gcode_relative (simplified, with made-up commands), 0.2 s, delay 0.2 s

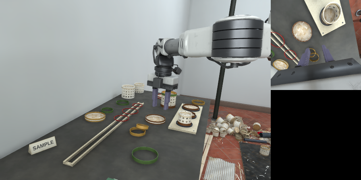R 624 32 98, 0 0 -100, -96 26 0, 41. Base. Camera 438 802 357, 35 -90 -25, -93 -37 5

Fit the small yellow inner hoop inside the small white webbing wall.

G91 G1 X10.6 Y9.5 Z-6.0
